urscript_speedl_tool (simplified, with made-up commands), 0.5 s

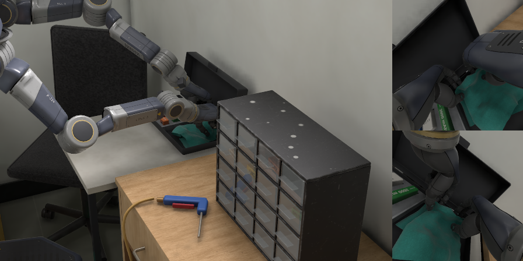R 44 985 1822, 22 94 27, 77 -34 54, 18, tips 15 31 124, 24 64 126, 6 63 125, -10 40 65, -21 39 58. L 10 983 1888, 1 100 -9, -95 -2 -31, 17, tips 15 -31 124, 24 -63 125, 6 -63 125, -10 -40 64, -22 -39 56. Base. Camera 996, 0 48 88, 100 0 0

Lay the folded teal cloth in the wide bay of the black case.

right: speedl(in_tool([0.003, -0.003, -0.066, 0.02, 0.00, -0.02]), a=5)
right: rq_move(206)
right: set_thumb([0.000, 0.000, 0.000])
right: set_index([0.000, 0.000, 0.000])
right: set_middle([0.000, 0.000, 0.000])
right: set_ring([0.000, 0.000, 0.000])
right: set_little([0.000, 0.000, 0.003])
left: speedl(in_tool([0.001, 0.007, -0.042, 0.01, -0.01, 0.00]), a=5)
left: rq_move(207)
left: set_thumb([0.000, 0.000, 0.000])
left: set_index([0.000, 0.000, 0.000])
left: set_middle([0.000, 0.000, 0.000])
left: set_ring([0.000, -0.001, 0.002])
left: set_little([0.000, 0.000, 0.004])
set_base([0.000, 0.000, 0.000])
